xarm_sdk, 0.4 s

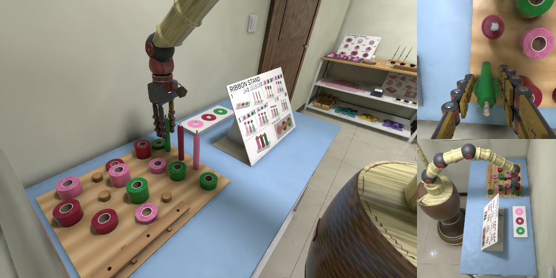R 748 -23 879, -1 0 -100, -1 100 0, 38. Base. Camera 288 416 1262, 44 -70 -55, -83 -56 5
arm.set_servo_cartesian([748.0, -22.6, 879.1, 179.9, -0.3, -179.2])
arm.set_gripper_position(242)
base.move(0.0, 0.0, 0.0)

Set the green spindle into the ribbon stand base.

arm.set_servo_cartesian([747.7, -22.9, 874.0, 179.9, 0.0, -179.2])
arm.set_gripper_position(68)
base.move(0.0, 0.2, 0.0)
